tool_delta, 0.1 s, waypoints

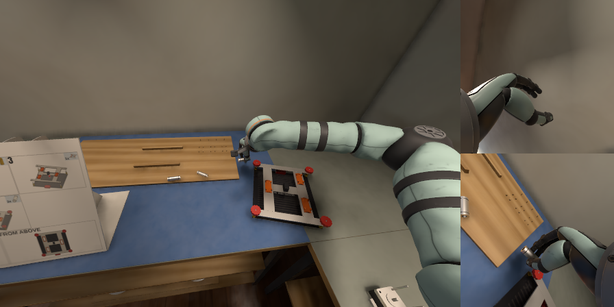R 71 394 420, 7 100 2, -22 0 98, 10, tips 13 28 104, 19 51 105, 5 51 105. L -476 32 284, -38 57 73, 27 82 -51, 43, tips 13 -11 104, 20 -67 106, 5 -67 105. Base. Head -12 30. Camera 484, 3 66 75, 100 -4 0

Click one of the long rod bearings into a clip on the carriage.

R477464502497497454490t501511497i499494498m500494498 L500500500500501500501t500500500m500501500 B500500501 E498499
